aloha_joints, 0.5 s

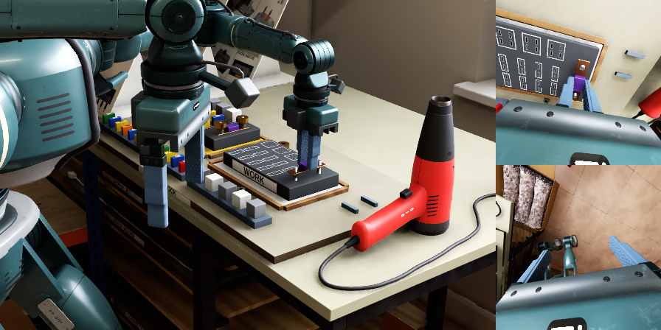R joints -20 134 32 103 -49 86 -148, 405 -299 1092, 0 0 -100, 0 -100 0, 110. L joints 78 70 -81 104 86 -89 85, 429 362 864, -1 0 -100, 78 -63 -1, 18. Torso joints 329. Base. Camera 701 -1093 1491, -24 89 -40, 96 26 1
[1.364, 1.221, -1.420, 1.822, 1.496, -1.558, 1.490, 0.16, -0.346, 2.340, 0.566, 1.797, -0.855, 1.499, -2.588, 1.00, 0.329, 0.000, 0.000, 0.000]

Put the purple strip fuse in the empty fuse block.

[1.340, 1.218, -1.429, 1.817, 1.480, -1.530, 1.490, 0.00, -0.345, 2.339, 0.566, 1.797, -0.855, 1.499, -2.588, 1.00, 0.329, 0.000, 0.000, 0.000]
